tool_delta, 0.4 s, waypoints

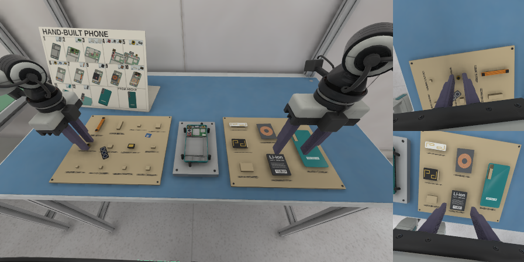R 259 360 243, -1 100 0, 100 1 -2, 66. L -376 436 319, 0 100 0, 2 0 100, 22. Base. Head 2 50. Camera 459, 0 76 65, 100 0 0

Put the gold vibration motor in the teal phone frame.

R501500500500501500500 L500500500500499499487 B500500500
